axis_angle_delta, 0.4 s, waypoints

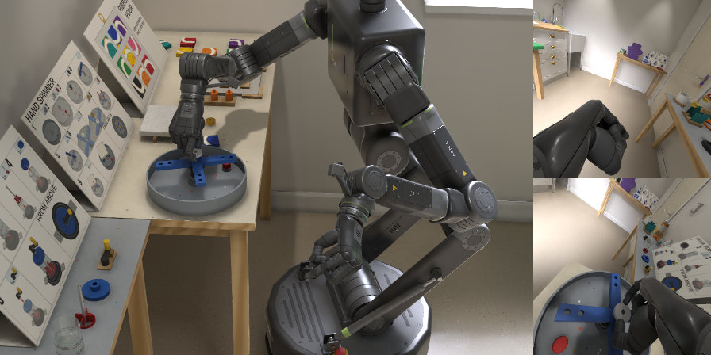R 457 52 101, -4 0 -100, 41 91 -2, 15, tips 16 26 106, 17 68 107, 6 45 63, -10 43 56, -22 41 51. L 289 608 164, 80 19 -57, 23 -97 0, 0, tips 21 -44 81, 17 -48 124, 6 -44 74, -10 -41 66, -22 -39 60. Base. Camera 570 1677 1162, -15 -81 -57, -98 18 0

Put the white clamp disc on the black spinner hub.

right position: 0.0 0.0 -0.4; rotation: 0.12 -0.96 -0.27 0.3; gripper: 0.0; thumb: 0.0 0.9 -0.4; index: 0.1 -0.7 -0.3; middle: 0.0 0.0 0.0; ring: 0.0 0.0 0.0; little: 0.1 0.0 0.1
left position: 0.0 0.0 0.0; rotation: 0.04 0.66 -0.75 0.5; thumb: 0.0 0.0 0.0; index: 0.0 0.0 0.0; middle: 0.0 0.0 0.0; ring: 0.0 0.1 0.0; little: 0.0 0.0 0.0
base: 0.0 0.0 0.0
